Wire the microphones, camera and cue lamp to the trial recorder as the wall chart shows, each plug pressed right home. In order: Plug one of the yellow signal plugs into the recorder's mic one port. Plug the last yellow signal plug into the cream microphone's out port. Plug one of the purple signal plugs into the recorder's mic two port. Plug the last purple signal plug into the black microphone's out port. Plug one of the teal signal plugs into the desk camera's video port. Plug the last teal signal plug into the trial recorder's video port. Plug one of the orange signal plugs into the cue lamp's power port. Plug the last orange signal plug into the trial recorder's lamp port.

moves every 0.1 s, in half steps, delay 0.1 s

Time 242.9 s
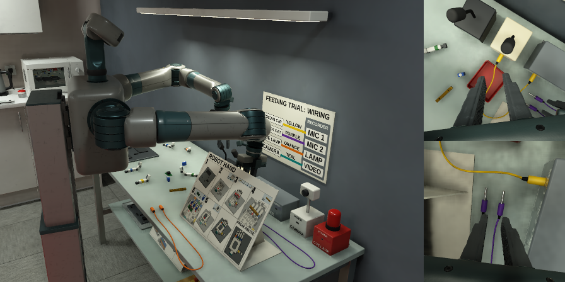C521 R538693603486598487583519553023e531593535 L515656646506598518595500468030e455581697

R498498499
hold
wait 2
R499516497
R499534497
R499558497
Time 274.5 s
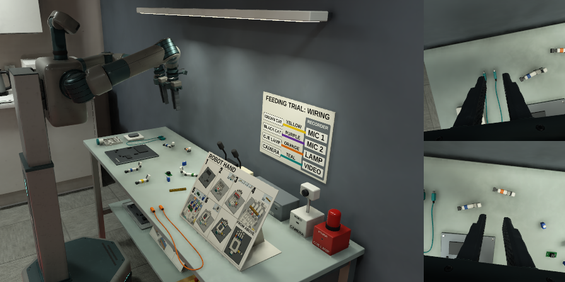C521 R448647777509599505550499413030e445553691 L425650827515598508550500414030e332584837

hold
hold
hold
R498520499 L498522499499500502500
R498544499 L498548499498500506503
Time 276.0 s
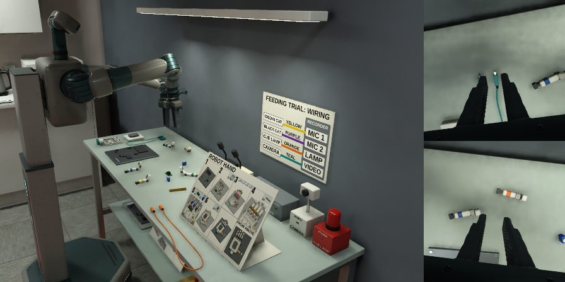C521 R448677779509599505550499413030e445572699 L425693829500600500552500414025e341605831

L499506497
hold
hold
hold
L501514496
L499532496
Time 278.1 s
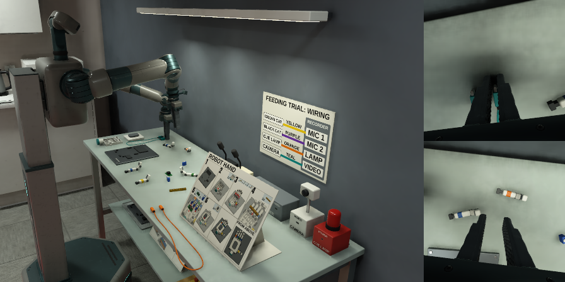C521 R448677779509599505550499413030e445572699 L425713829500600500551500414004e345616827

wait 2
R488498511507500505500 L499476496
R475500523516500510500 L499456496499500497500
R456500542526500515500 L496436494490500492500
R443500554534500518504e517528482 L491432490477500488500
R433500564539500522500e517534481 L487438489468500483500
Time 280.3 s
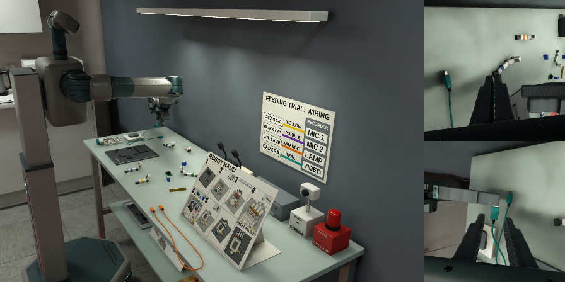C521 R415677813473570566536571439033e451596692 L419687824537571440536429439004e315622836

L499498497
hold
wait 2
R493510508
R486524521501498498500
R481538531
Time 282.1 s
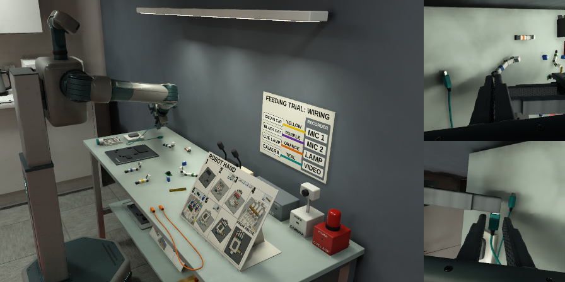C521 R411687821473570566537571440016e444607699 L419687824537571440536429440004e315622836

hold
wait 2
L499496496500500500521
hold
hold
L499498497
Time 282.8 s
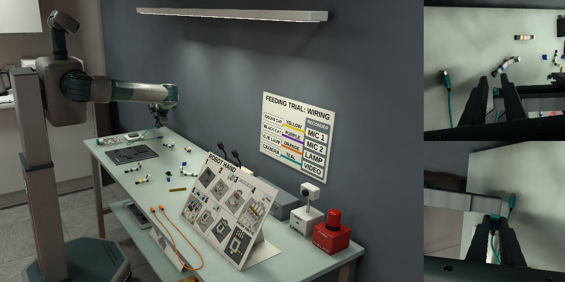C521 R412687822473570566537571440016e444607699 L419687823537570439536429440025e315622836

L496490505
L490476518
L486466533505500504500
L485464543516500510500
R497494490497500497500 L489478543526500515500
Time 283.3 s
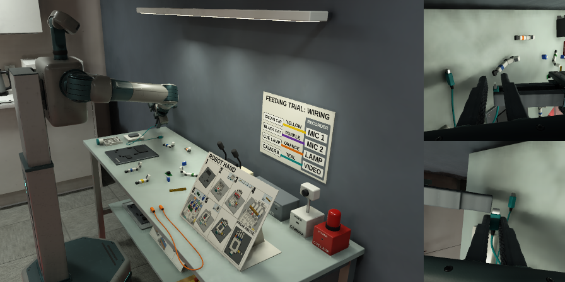C521 R411687822473570566537571440016e444607699 L418683828536573441538431438025e315619837

R494490481489500494500 L495496532533502520500e530454506
R488486468481500489500e494440523 L501512522539502522500
R484480454472500484500e489414532 L506522515540500525500
R482476443465500479500e481398538 L504526512540500525500
R482474437460500475500 L505526510540500525500
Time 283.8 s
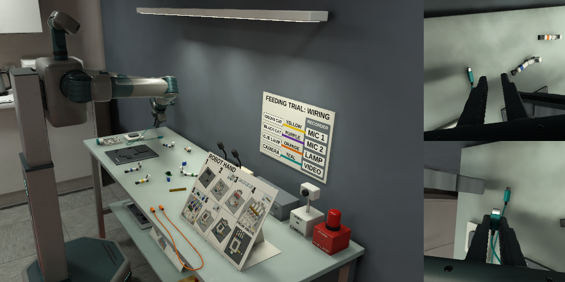C521 R409684814480582554543557429016e443593703 L418686834521591464547458422025e320611838

R483472433458500475500 L506526508541500523500
R481472432456500474500 L508528507543500523500
R481472432456500474500 L507526509541500523500
R482470430456500474500 L507522509539500522500
R481470432458500475500e444440546 L506518508533500520500
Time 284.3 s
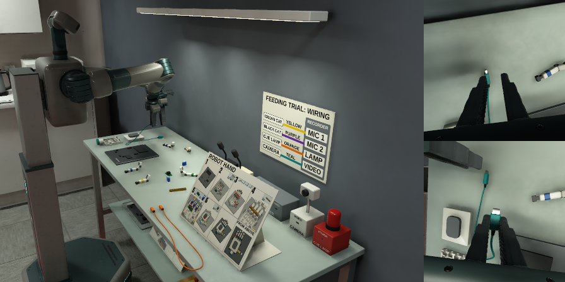C521 R406680803494595530550529418016e435576711 L419691836507599487551486415025e331607836

R482468435460500475500e447456543 L504514506526500515500
R484472444465500479500e456476536 L503508503518500510500
R487476453472500484500e470494526
R490482467481500489500e481504519 L501500498506500502500
hold
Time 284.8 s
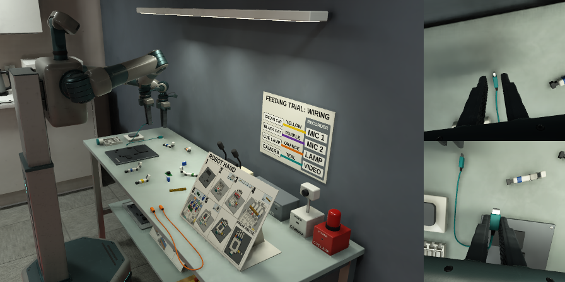C521 R403675793508599508552503415016e428569717 L420694837500600499552500414025e337606833

hold
R498498495498500499500
R499498497
R499498497
L497500497
L497514497
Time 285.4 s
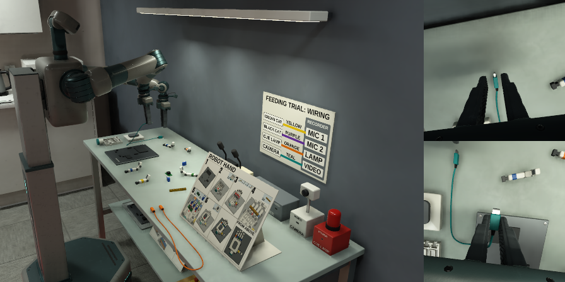C521 R403674792509599505552500414016e427569718 L420694837500600500551500414025e337606833

L497532497
L497554497
L497570497
L498570499
L499562497e514534484
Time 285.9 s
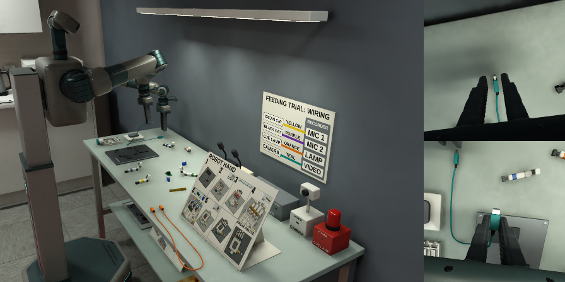C521 R403674792509599506552500414016e427569718 L420705837499600500551500414025e338612831

L498550499e513526486
L497540497
L499524497
hold
L499502497
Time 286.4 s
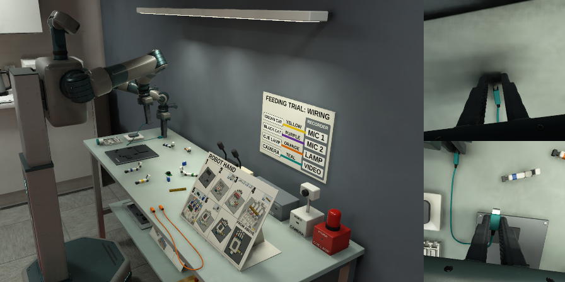C521 R403674792509599506552500414016e427569718 L419712837500600500551500414025e339616830

hold
L499498497500500500476
hold
hold
hold
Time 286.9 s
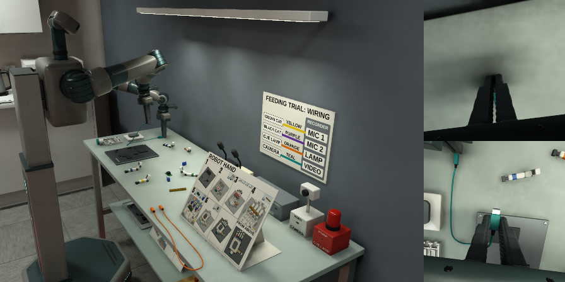C521 R403674792509599506552500414016e427569718 L420713837500600500551500414004e340616830

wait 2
R499490497 L499472497
R499482497 L498446499
R493470495 L494408504
R483462494 L490384511501500498500e479442524
R468460495 L479370524e467432529
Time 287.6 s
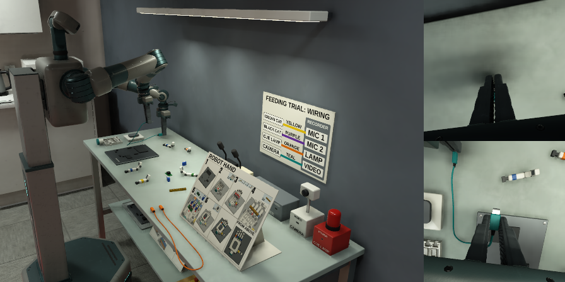C521 R403672792509599506552500414016e427567717 L419704837500600500551500414004e337610833

R453464494 L470366538501498498500e458432530
R443466493 L464368549501498496500e456434529
R441468486501500498500 L463368551
R461464467501498498500 L470366532501498496500
R484464442 L481366506502498494500
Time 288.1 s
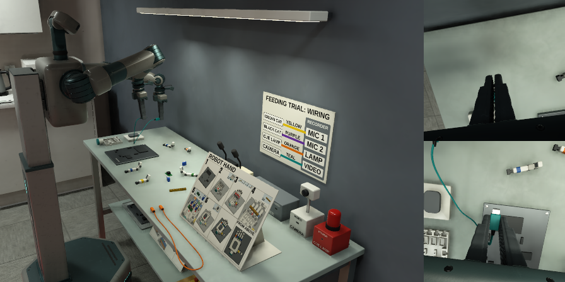C521 R393665791510599506552500415016e423560718 L413678846503600501552500415004e326596839

R522464417e542454447 L497388467
R556468399e562456424 L515414433503500497500
R582474391e572460409 L528444408503500499500
R596480389 L535464398503500499500
R599482390498500499500 L537476394501498498500e543488485
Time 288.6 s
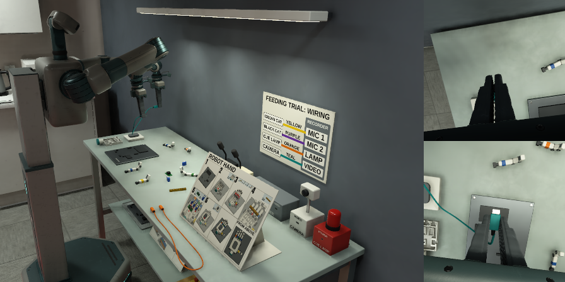C521 R401659774510599507553501415016e435551703 L415659837506600503553500415004e327589839

R599482392 L537482392501498496500e548488483
R599482392499498497500 L537482392
R599482392 L537482392
R599484390e557488378 L538482390501500498500
R601484391e550490373 L540482391
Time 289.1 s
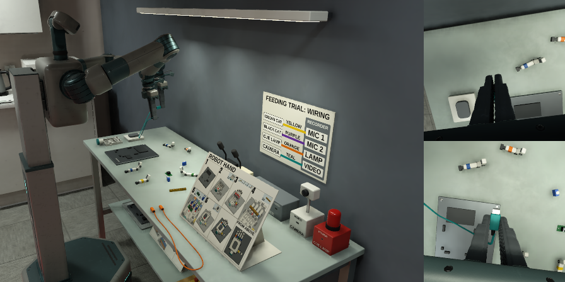C521 R422655753511599507554500416016e449547679 L423655816507600504554500416004e337587835

R601484391e545494371 L540482391501500496500
R599484392e539498370 L537482392
R599484392501500498500e533502368 L537482392501500496500
R599482392e527506367 L537482392
R599484392 L538482390501500498500
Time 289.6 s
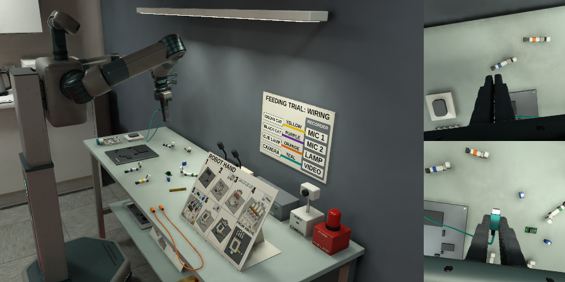C521 R442653732511599507554500416016e457545652 L431652795509599506554500416004e350585828

R599484392e523538360 L538482390501498498500
R601484393 L537482392501498496500
R601484393 L537482394
R595484397 L535482398501500496500
R585484407 L532484407e565488440
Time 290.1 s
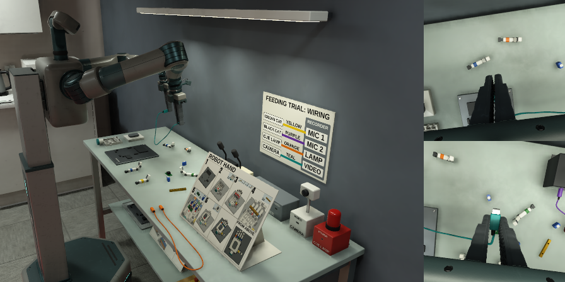C521 R463650711511599508554501416016e460552624 L439649774511599507554500416004e364583818

R569486422499498497500e498540415 L527486423
R554490441 L518490441
R531494464 L510494465
R514496484 L503496484
R503496497
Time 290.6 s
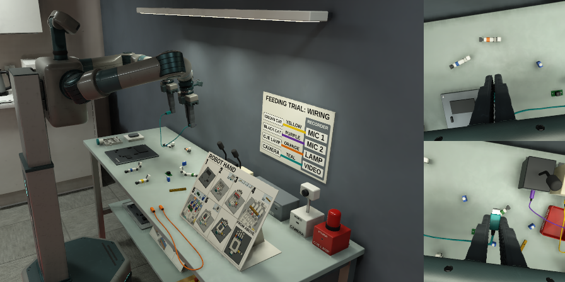C521 R476648697511599507555500416016e459557611 L445647760511599507554500416004e372581811

L496498499501500498500
L496498499
hold
hold
hold
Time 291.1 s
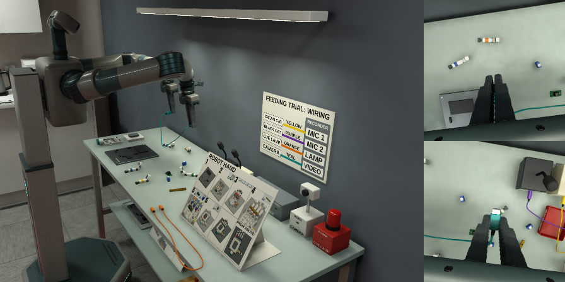C521 R476648697512599507555500416016e459557610 L445647760512599507554500416004e372581810

hold
R494496504 L494498504
L494498506
hold
hold
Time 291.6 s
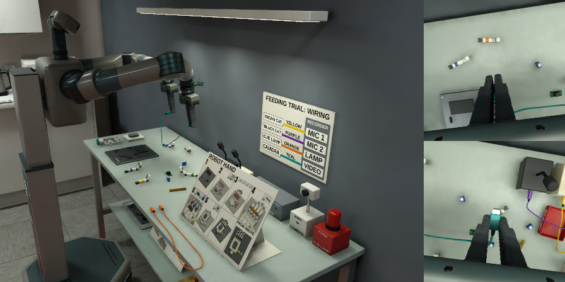C521 R476648697512599507554500416016e459557611 L444647760512599507554500416004e371581811

hold
R509494510 L510494508
R521490518 L522488516
R530486523 L531486521
R530486523 L531486521
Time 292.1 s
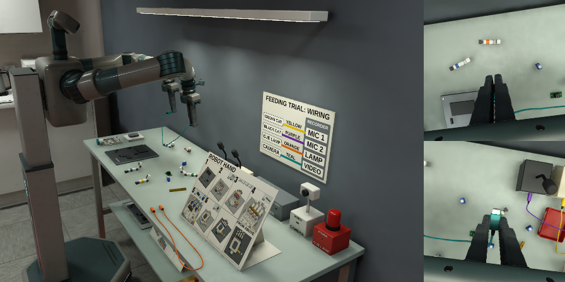C521 R480646700511599507555500416016e460557613 L448646763512599507554500416004e372581810

R520490515 L520490515
hold
hold
hold
hold
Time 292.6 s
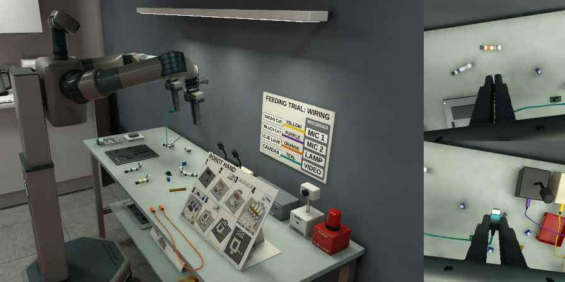C521 R482646701512599507554500416016e460557615 L450645764512599508554500416004e373581809

hold
hold
hold
hold
B500497500
B500492500
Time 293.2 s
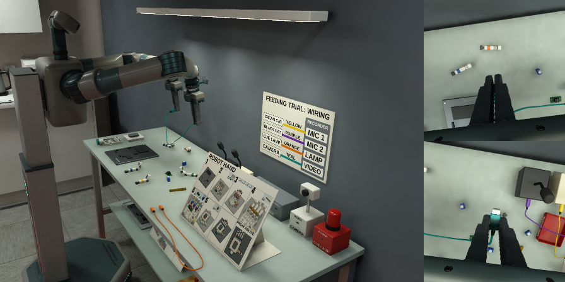C521 R482646701512599507554500416016e460557614 L450645764512599507554500416004e373581809

B500486500
B500481499
B500475499
B500470499
B500465500
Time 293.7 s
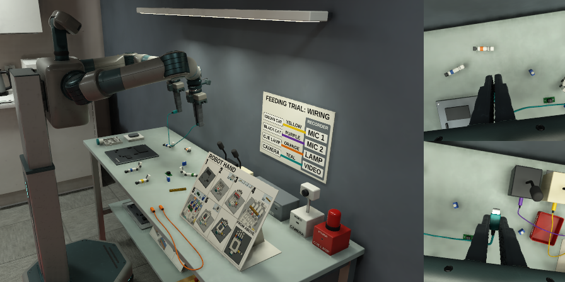C521 R487646693512599507554500416016e466557605 L456645756512599507554499416004e380581799

B500460499
B500455499
B500451499
B500447499
B500444498
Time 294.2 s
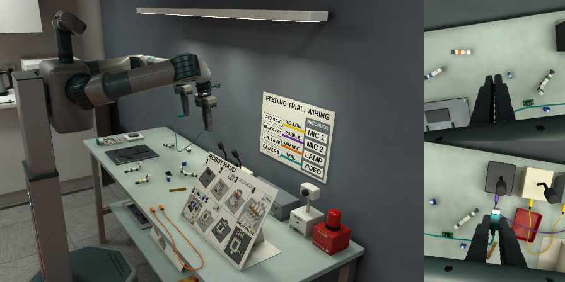C521 R502646670512599507554500416016e480557583 L471645733512599507554500416004e394581778

B500440498
B500437499
B500435499
B500433498
B501431498
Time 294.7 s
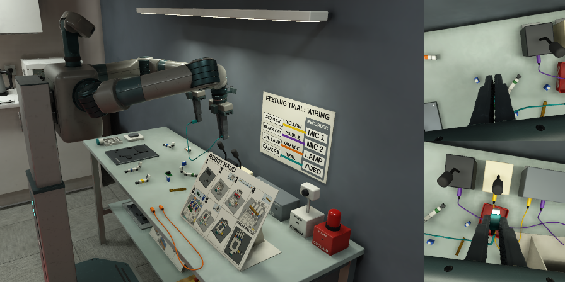C521 R519646643512599507554500416016e498557553 L488645706512599507554500416004e413581748

B501430499
B500429499
B500429498
B500429498
B500430498
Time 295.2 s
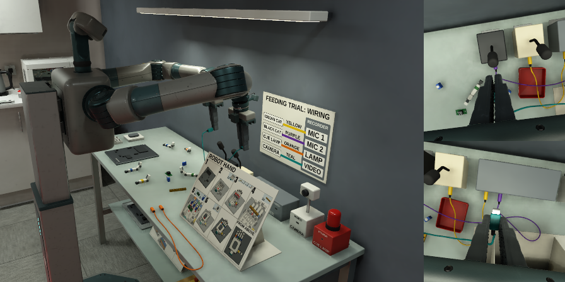C521 R540646609512599507553500415016e518557520 L509645672512599507553500415004e435581716

B500431498
B500433498
B500435499
B500437499
B500440499
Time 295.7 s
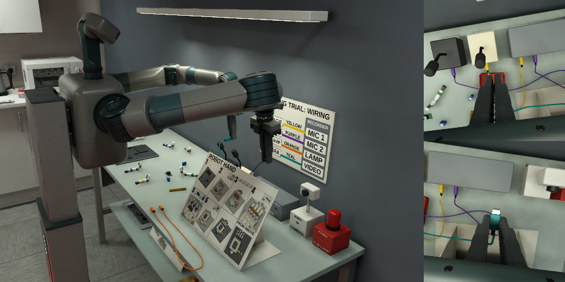C521 R560646577512599507553500415016e537557488 L529645640512599507553500415004e455581684

B500443499
B500447498
B500451498
B500455499
B500459500
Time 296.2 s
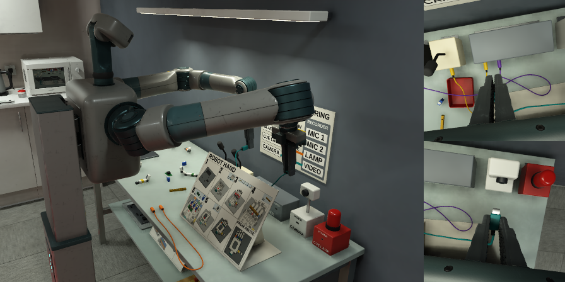C521 R575646551512599507552500415016e552557463 L545645615512599507552500415004e470581660

B500464499
B500470499
B500475499
B500480500
B500486500
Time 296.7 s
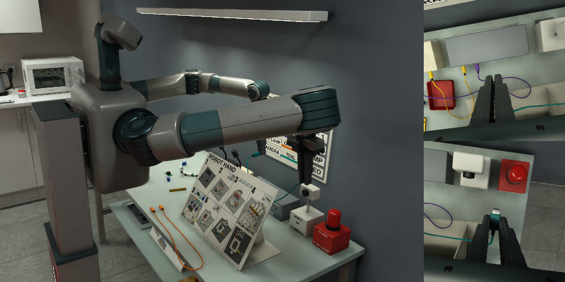C521 R584646536512599507552500414016e560557450 L554645599512599507552500414004e479581647

B500492500
hold
hold
hold
hold
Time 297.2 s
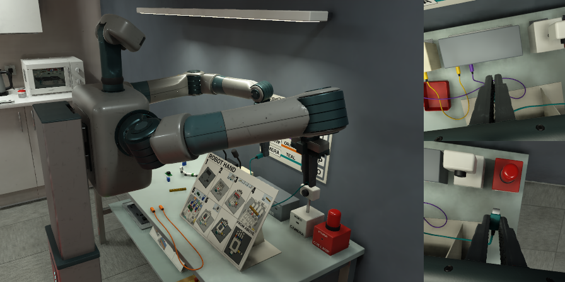C521 R585646534512599507552500415016e561557448 L556645597512599507552500415004e480581645

hold
R499498497
hold
hold
R495500502 L495500502
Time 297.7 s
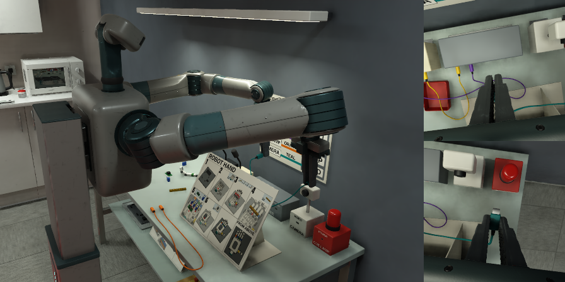C521 R586646533512599507552500415016e561557448 L556645597512599507552500414004e480581645

R493514514 L490516505494500498500
R489532526 L485534507488498498500
R484556547499498502500 L476556513480498497500
R478576562 L473568516473498497500
R474592576499498502500e525542593 L473566516474498495500
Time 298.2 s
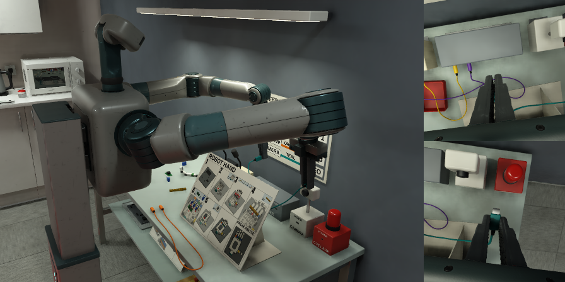C521 R584652538511599507552500415016e563560455 L554651598513599501553493415004e475588650

R473598577499498502500e523550599 L476554513478498497500
R474602574499498502500e519554598 L483532505
R478604564499498502500e515562590
R482608551e512566576
R487610538e509572565
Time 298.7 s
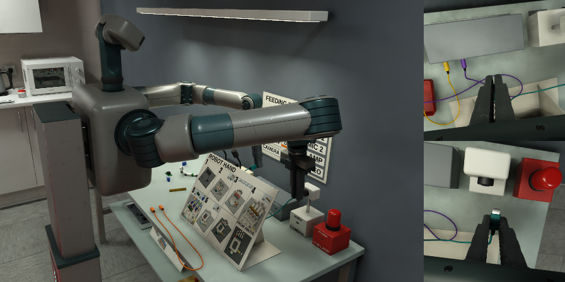C521 R580672553509599505553499415016e567571473 L550660600515598489553483417004e469595655

R492610523e507574547
R496606511e505572535
R498598506e502564530
R501584503
R500566500
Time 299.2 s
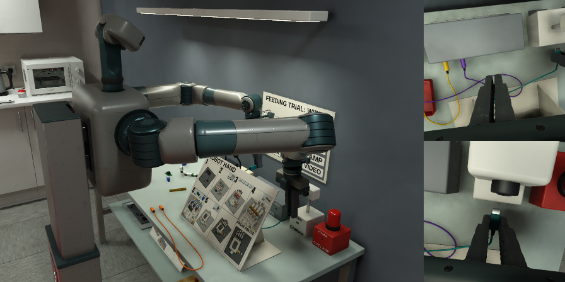C521 R579696557509599505554500416016e568584480 L550660600515598489553483417004e469595655

R502548501
R498530499
hold
hold
hold
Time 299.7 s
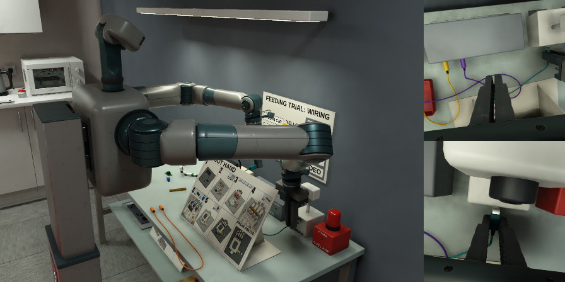C521 R579703557509599506554500416016e568588482 L550660600515598489553483417004e469595655

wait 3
R498498499
L498498499
R499498497
hold
hold
R498498499
hold
hold
R501496503
R506496506
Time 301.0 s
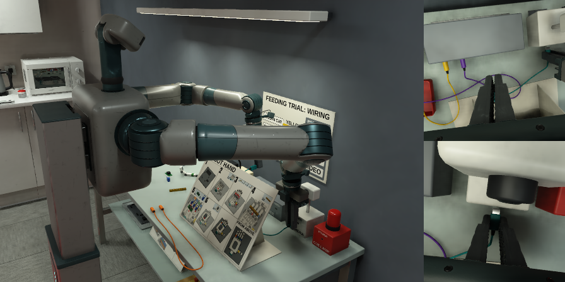C521 R580703556509599506554500416016e568588482 L550660600515598489553483417004e469595655

R508496507
R510498508
R510498508
R508496507
R506496506
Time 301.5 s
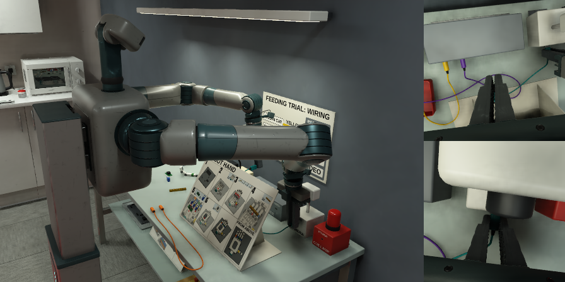C521 R581703558509599505554500416016e568589483 L550660600515598489553483417004e469595655

hold
hold
hold
R509496505
R512496508
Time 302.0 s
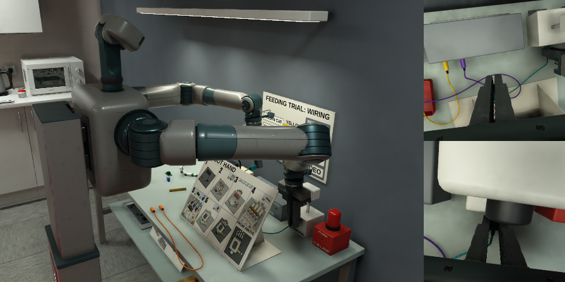C521 R582703558508600505554500416016e568589483 L550660600515598489553483417004e469595655

R515496512
R517498512503500497500
R515498512
hold
hold
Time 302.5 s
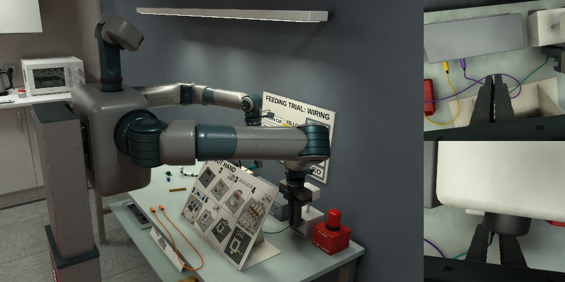C521 R583703559508600505554500416016e567590484 L550660600515598489553483417004e470595655

hold
R505496504 L500500500
R500496500503498497516
hold
hold
R494498498501500498500
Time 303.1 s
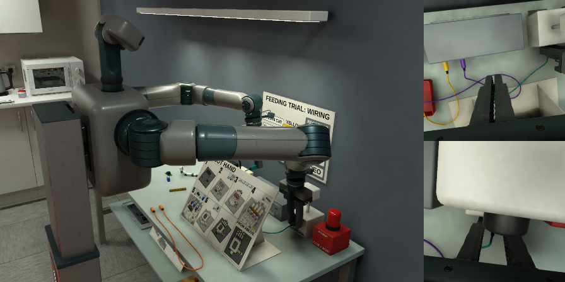C521 R583703559509599506554500416032e568590483 L551660600515598489553483417004e470595655

R494492498 L495496496498500499500
R494476498e500482506 L499500489493500495500
R494454498 L505504480486502493500
R489430501503500503500 L509508467477502488500
R478414503510500508500 L513510456467502484500
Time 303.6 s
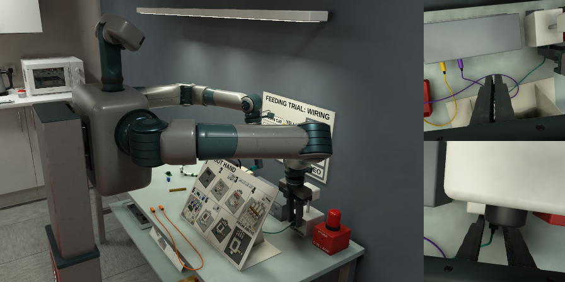C521 R583699559509599506554500416032e568585482 L551661598517597485552478418004e468597656

R465406509521500514500 L514510448462502481500
R449410514531500519500 L515510444459502479500
R441414518538500524500 L518510443457502477500
R438418519540500526500e495502411 L518508443457502477500e468572506
R438420521541500529500e493510415 L518508447460502480500
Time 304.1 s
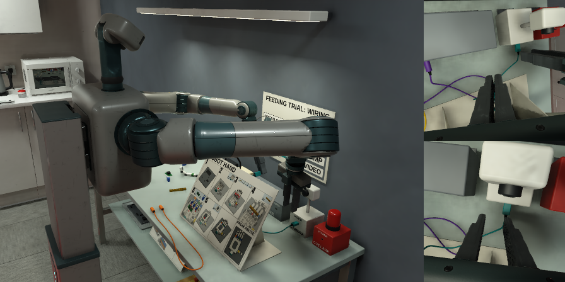C521 R573680561497596526552524418032e568581465 L555663586530585457545448428004e461611658

R438420521541498529500e491518416 L514506452464502481500
R438420521543498528500e488526418 L511506462469500485500
R438420519543500528500e486528423 L508504471477500488500
R440422520541500527500 L504500482486500493500
R443424518538500526500
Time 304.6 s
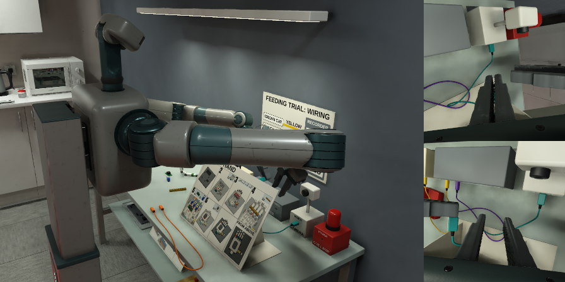C521 R563666565481584550546553428032e565584449 L558665579537572442539431439004e457621658

R452436515533500522500
R464452511524500517500 L498500499498500499500
R477470507516500510500
hold
R491494501
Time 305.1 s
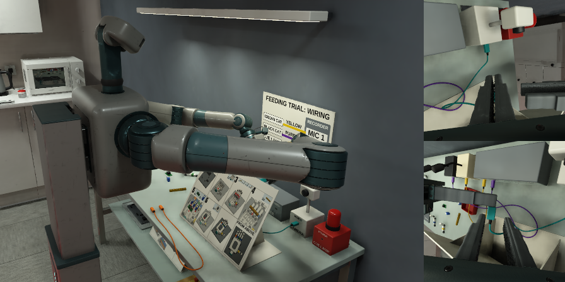C521 R555655567471571564538570440032e564588441 L558665578538571440538429441004e457622658

hold
hold
hold
R492510512500498500500
R487524525
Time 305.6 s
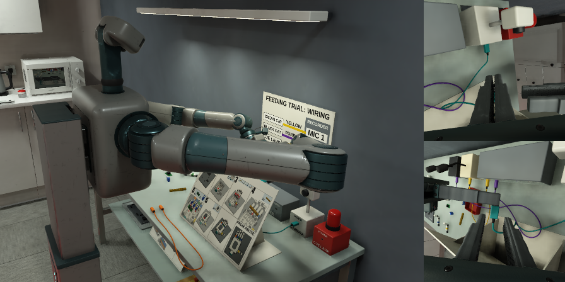C521 R555655568471570565538571441032e564589441 L558665578538571440538429441004e457622658

R481538538
R479546543
R480542540
R483532532
R489520519
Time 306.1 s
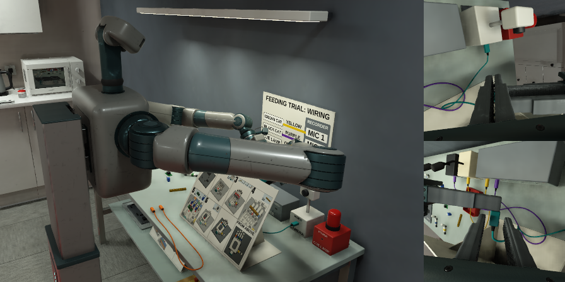C521 R551663575470570565538571441032e566593450 L558665579538571440538429441004e457622658

hold
hold
hold
hold
R496498501498500499468
hold
